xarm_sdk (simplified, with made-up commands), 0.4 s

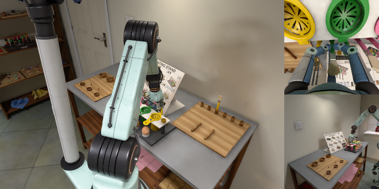R 475 266 914, 20 4 -98, 54 83 15, 7, tips 0 -9 146, 11 7 146, -11 6 146. Base. Camera -191 -312 1596, 57 61 -55, 72 -70 -2
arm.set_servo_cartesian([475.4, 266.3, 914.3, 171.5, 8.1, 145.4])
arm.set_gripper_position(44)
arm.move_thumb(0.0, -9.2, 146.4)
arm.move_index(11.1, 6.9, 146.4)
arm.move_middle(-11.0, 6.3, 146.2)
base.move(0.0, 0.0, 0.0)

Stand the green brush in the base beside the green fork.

arm.set_servo_cartesian([475.0, 266.4, 911.3, 171.4, 8.1, 145.5])
arm.set_gripper_position(0)
arm.move_thumb(1.0, -1.2, 142.5)
arm.move_index(-1.2, 0.2, 139.4)
arm.move_middle(-1.2, 2.2, 141.2)
base.move(0.0, 0.1, 0.0)
